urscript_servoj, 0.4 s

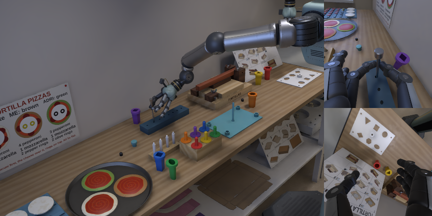R joints 136 57 -130 113 -81 21 9, 473 -352 321, 0 0 -100, -64 77 0, 90, tips 0 -54 145, 23 53 146, 0 53 146, -23 53 147. L joints 83 34 -123 57 -70 -45 -72, 653 580 125, 25 83 -50, 96 -28 0, 3, tips 0 11 144, 23 -77 145, 0 -9 146, -23 -79 144. Torso joints 868. Base. Camera -593 1542 949, 68 -56 -47, -66 -74 -8
servoj([2.3659, 0.9927, -2.2726, 1.9733, -1.4111, 0.3622, 0.1632]) # right
rq_move(73) # right
set_thumb([0.000, -0.054, 0.145]) # right
set_index([0.023, 0.053, 0.146]) # right
set_middle([0.000, 0.053, 0.146]) # right
set_ring([-0.023, 0.053, 0.147]) # right
servoj([1.4419, 0.5954, -2.1542, 0.9895, -1.2140, -0.7785, -1.2648]) # left
rq_move(250) # left
set_thumb([0.000, 0.011, 0.144]) # left
set_index([0.023, -0.077, 0.145]) # left
set_middle([0.000, -0.009, 0.146]) # left
set_ring([-0.023, -0.079, 0.144]) # left
set_torso([0.868])
set_base([0.000, 0.000, 0.0000])

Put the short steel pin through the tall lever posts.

servoj([2.3672, 0.9942, -2.2724, 1.9756, -1.4117, 0.3618, 0.1641]) # right
set_middle([0.000, 0.054, 0.146]) # right
set_ring([-0.023, 0.052, 0.147]) # right
servoj([1.5641, 0.6969, -2.0913, 1.2130, -1.3597, -0.8209, -1.1191]) # left
rq_move(255) # left
set_thumb([0.000, 0.003, 0.140]) # left
set_index([0.023, -0.078, 0.145]) # left
set_middle([0.000, 0.004, 0.140]) # left
set_ring([-0.023, -0.078, 0.145]) # left
set_base([0.000, 0.000, -0.0002])
